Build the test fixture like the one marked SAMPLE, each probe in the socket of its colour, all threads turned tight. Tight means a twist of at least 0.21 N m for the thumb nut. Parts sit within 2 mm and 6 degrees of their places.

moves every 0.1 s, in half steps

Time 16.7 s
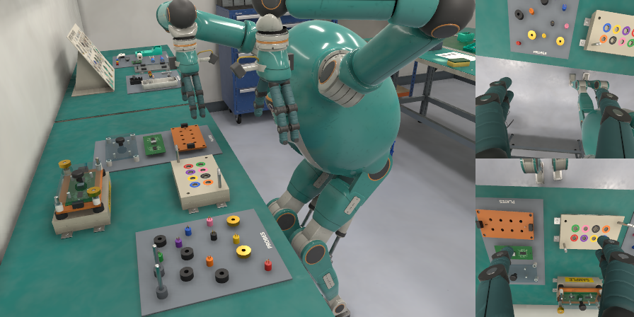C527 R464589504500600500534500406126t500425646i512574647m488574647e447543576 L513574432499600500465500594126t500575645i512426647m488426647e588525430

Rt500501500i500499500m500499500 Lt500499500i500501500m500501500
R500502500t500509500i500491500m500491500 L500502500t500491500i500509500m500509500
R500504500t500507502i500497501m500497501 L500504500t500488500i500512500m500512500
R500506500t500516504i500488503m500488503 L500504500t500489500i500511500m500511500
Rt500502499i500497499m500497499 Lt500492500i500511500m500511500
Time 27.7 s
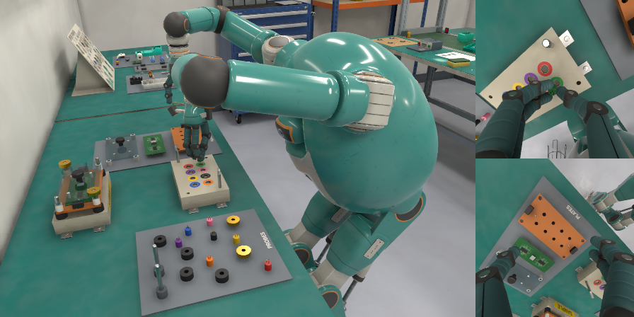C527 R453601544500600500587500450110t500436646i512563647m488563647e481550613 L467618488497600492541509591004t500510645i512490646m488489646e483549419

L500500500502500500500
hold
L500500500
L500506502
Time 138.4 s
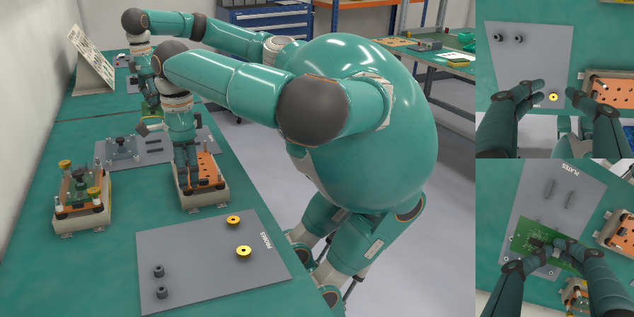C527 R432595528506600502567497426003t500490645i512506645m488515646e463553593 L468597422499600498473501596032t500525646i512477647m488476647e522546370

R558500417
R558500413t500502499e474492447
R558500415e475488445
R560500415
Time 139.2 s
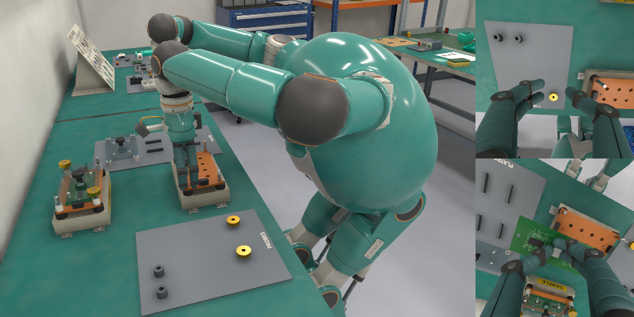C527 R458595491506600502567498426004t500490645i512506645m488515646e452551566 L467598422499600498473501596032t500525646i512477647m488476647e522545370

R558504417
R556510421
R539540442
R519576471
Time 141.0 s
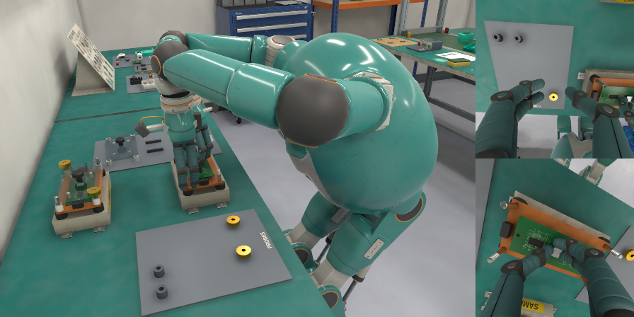C527 R469616476505600499568496427004t500490645i512506645m488515646e448559549 L467598422499600499473501596032t500525646i512477647m488476647e522546370

R500510500
R500510500
hold
hold
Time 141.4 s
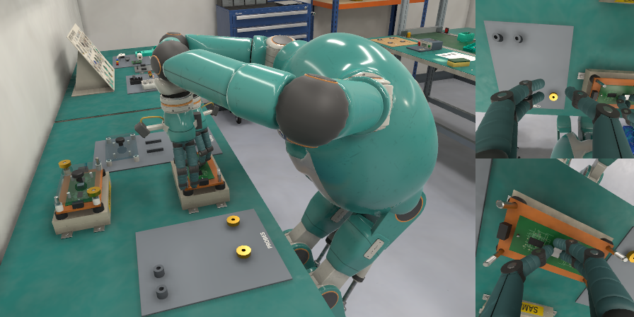C527 R469617476505600499568496427004t500490645i512506645m488515646e448560550 L467598422499600499473501596032t500525646i512477647m488476647e522546370

hold
R500502500t500501500m500498499
R500504500500500502500t500501500m500499500
Rt500498500i500502500m500502500
Rt500497500i500503500m500503500
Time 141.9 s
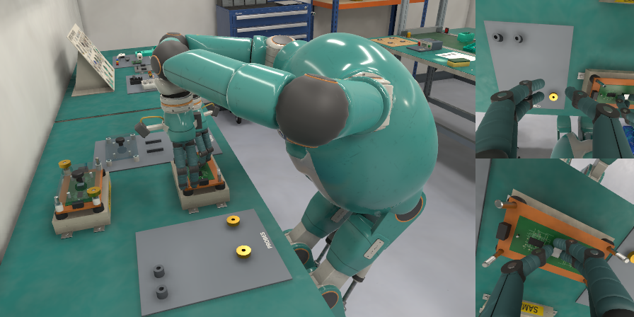C527 R469618476504600499569496427005t500489645i512506645m488516647e448560549 L467598422499600498473501596032t500525646i512477647m488476647e522546370

Rt500496500i500505500m500504500
Rt500496500i500505500m500504500
Rt500496500m500501500
Rm500497500
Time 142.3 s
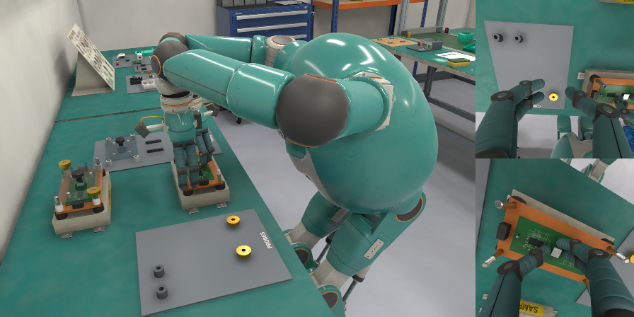C527 R469618476504600499569496427013t500485645i512511645m488519647e448560549 L467598422499600499473501596032t500525646i512477647m488476647e522546370

R498484502t500498500m500497500
R494454504t500498500
R475442519500504500500t500491500i500511501m500507500
R446456543502510500500t500491500i500512501m500508500
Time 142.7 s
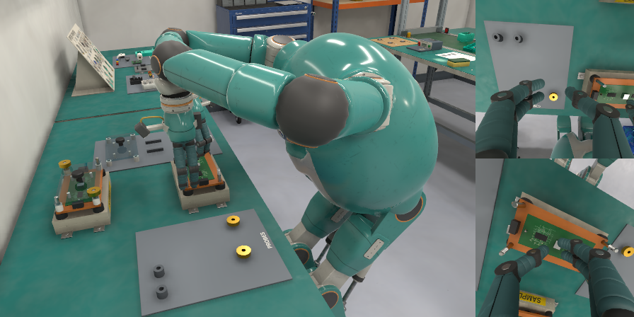C527 R466610478504600499568496427018t500481645i512514646m488518647e449557552 L468598422499600499473501596032t500525646i512477647m488476647e522546370

R423476560500516500500i500511501
R415492568500518500500e509496574
R411498570500518502500e513494571
R411500570502516502500
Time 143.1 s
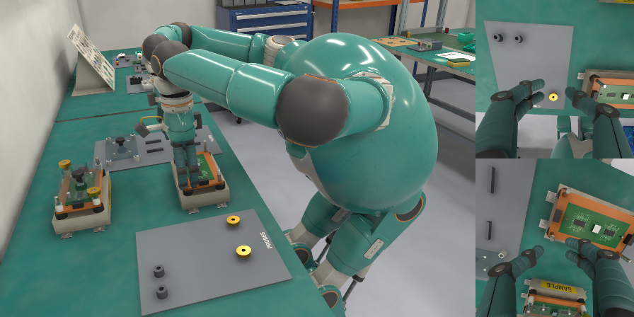C527 R448607491504600498558496419033t500474645i512524647m488525647e451555567 L467598422499600499473501596032t500525646i512477647m488476647e522546370

R413502568502516502500
R413500568500518502500
R413500568500518502500
R413500568502516502500
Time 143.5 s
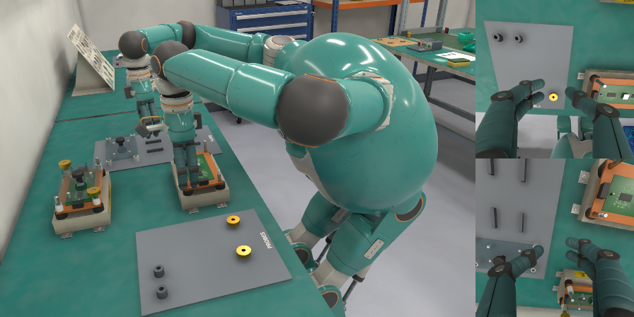C527 R429607506503600498547497412034t500474645i512525647m488525647e454557578 L467598422499600499473501596032t500525646i512477647m488476647e522546370

R413502568502516502500
R413500568500518502500e507498518
R415506568500518502500e502500508
R419518566500518502500e500506504
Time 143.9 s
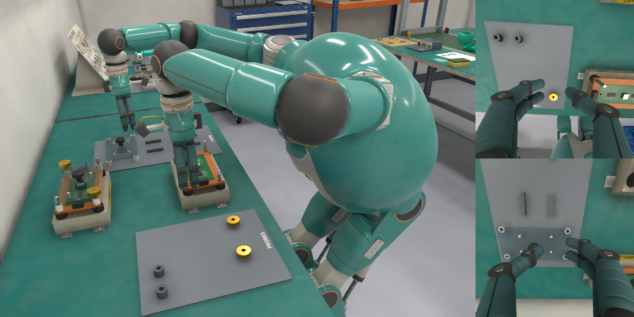C527 R410607521502600498535497406034t500474645i512525647m488525647e455557581 L467598422499600499473501596032t500525646i512477647m488476647e522545370

R436536551500514502500
R463550528
R486546509
R496522502
